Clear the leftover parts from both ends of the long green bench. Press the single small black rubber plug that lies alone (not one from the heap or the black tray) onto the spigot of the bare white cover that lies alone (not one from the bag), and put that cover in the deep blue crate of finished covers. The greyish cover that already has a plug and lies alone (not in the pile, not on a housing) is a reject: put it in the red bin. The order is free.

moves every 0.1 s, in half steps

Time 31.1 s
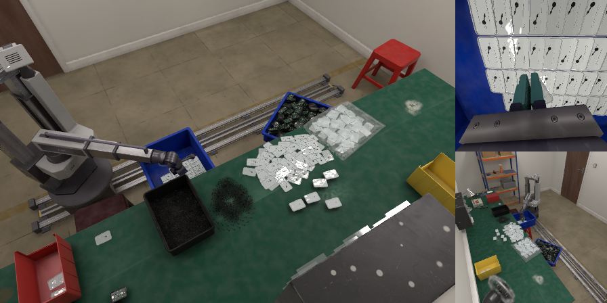C554 R423854466516598514565500424005e390806464

R500524500e500524500
R500538500e500538500
R500542500e500542500
R500536500e500536500
R500520500e500520500
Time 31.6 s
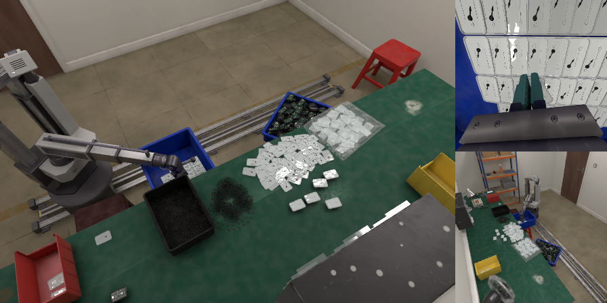C554 R423863466516598514565500424005e390814464

hold
hold
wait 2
R500500500500500500511
hold
hold
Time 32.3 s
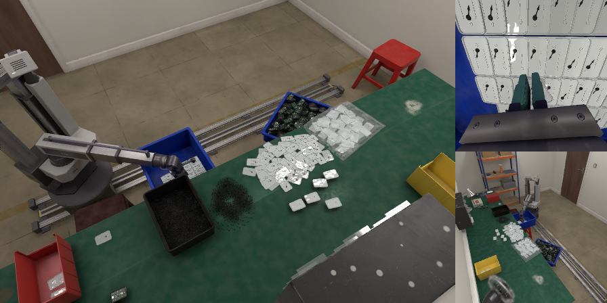C554 R423863466516598514565500424012e390815464

hold
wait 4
R500498500
R500494500
R500488500e500488500
R500480500e500480500
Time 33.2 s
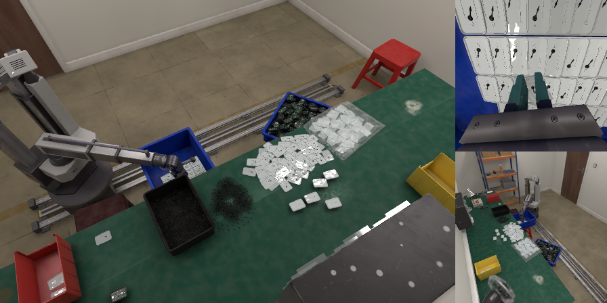C554 R423861466516598514565500424016e390814464

R500472500e500472500
R500464500e500464500
R500456500e500458500
R500450500e498454500
R500444500e498454498
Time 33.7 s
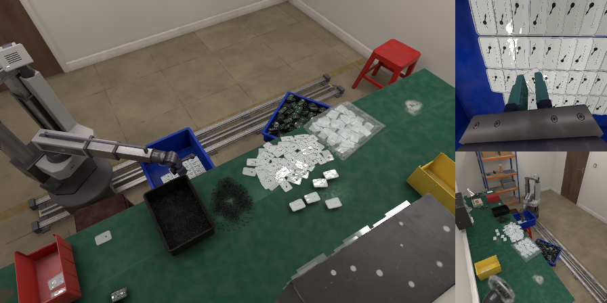C554 R423852466516598514565500424016e390804464

R500440500e496454498
R500440500e498454498
R500440500e498454500
R500442500e500454500
R500442500e500454500
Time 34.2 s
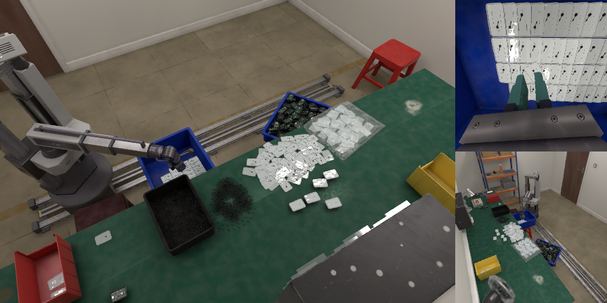C554 R423839466517598514565500424016e390792464

R500440500e500454500
R500440500e500454500
R500440500e500454500
R500440500e500454500
R500442500e500454500
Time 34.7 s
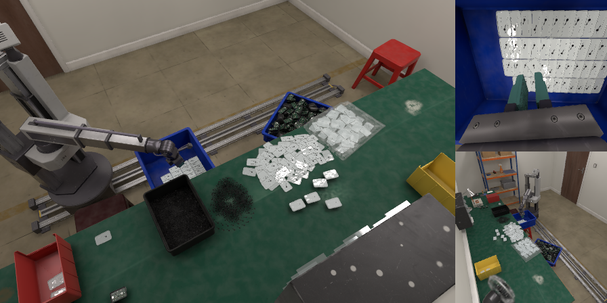C554 R423828466517598515565500424016e390779463

R500442500e500454500
R500442500e500454500
R500442500e500454500
R500442500e500454500
R500442500e500454500
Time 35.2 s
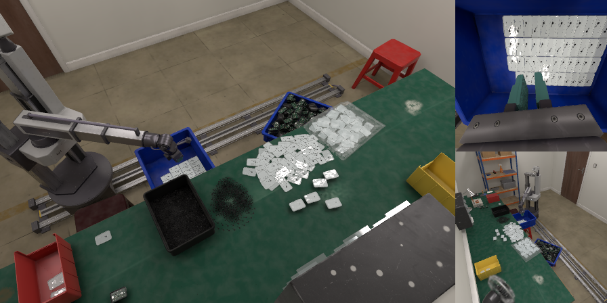C554 R423814466517598514565500424016e390767464

R500442500e500454500
R500442500e500454500
R500442500e500454500
R500440500e500454500
R500440500e500454500
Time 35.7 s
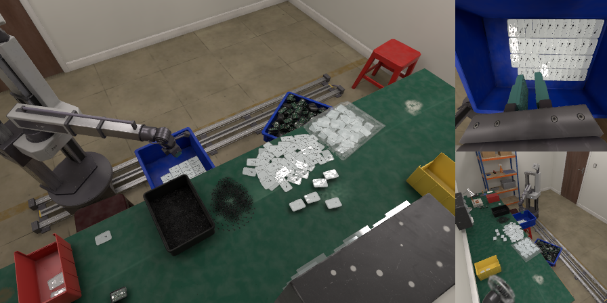C554 R423802466517598514565500424016e390754464

R500442500e500454500
R500440500e500454500
R500444500e500454500
R500442500e500454500
R500442500e500454500
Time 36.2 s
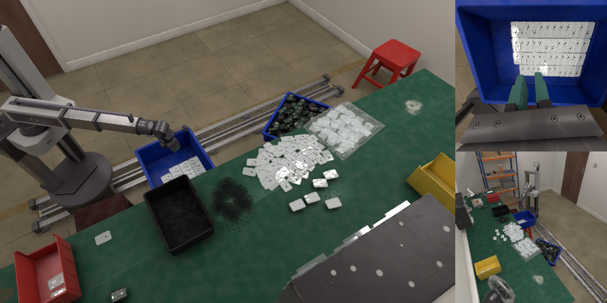C554 R423789466516598514565500424016e390742464

R500442500e500454500
R500446500e500454500
R500452500e502454502
R500462500e502462502
R500474500e502474502
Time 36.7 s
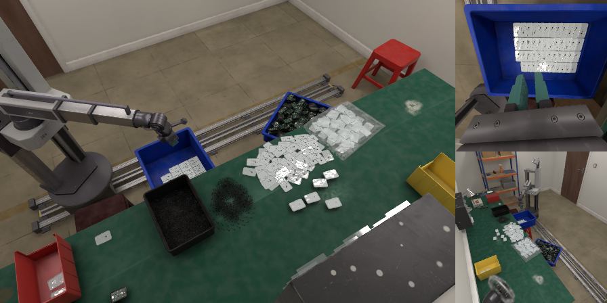C554 R423777466516598514565500424016e390730464

R500486500e500486500
hold
hold
hold
R480502480500512500540
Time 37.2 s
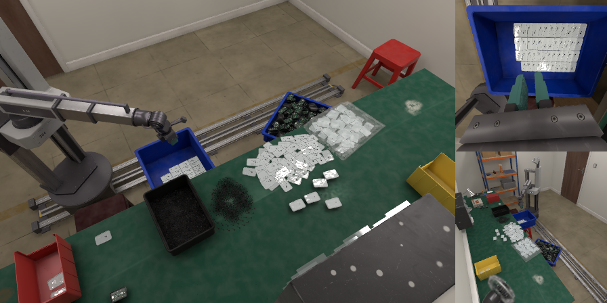C554 R423776466516598514565500424016e390728464

R457502457498524502540
R441500441498532504540
R435500433498536504540
R435500429498538504540
R435502425498540504540
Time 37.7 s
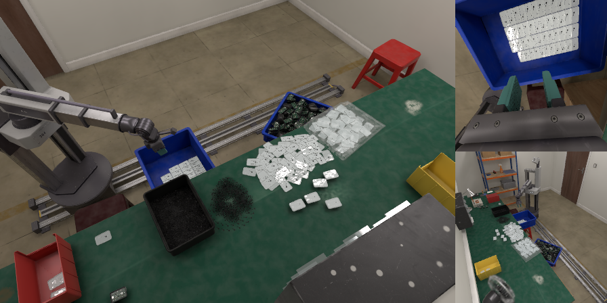C554 R408776451516598508542500409044e376728454

R439502425498538504540
R439502423498538506537
R441502423498538506500
R443502423498538504500
R445502419498538504500
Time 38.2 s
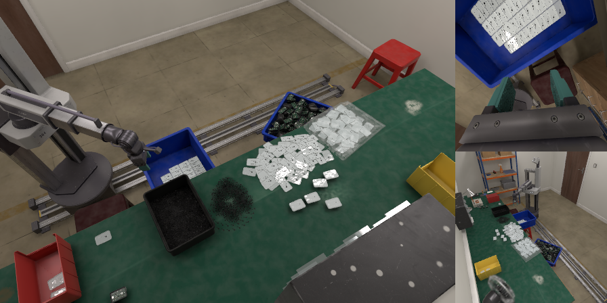C554 R393776431514599501508500400067e363728440

R447502417500538504500
R449502417500538506500
R451502415500540506500
R453500413500540506500
R455500413500538504500
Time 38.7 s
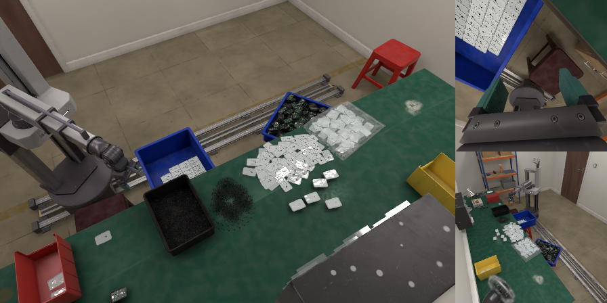C554 R379777409510600498473500404090e353728423

R459500413502538504500
R461500411502538504500
R463500409502538504500
R465500410500538504500
R469500410502538504500
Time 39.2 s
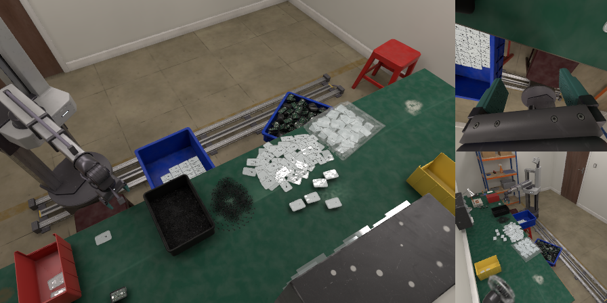C554 R369777386505600497442501419090e347728403

R473500410502538504500
R473500406502538504500
R477500406502538504500
R479500404504538504500
R483500408504536502500
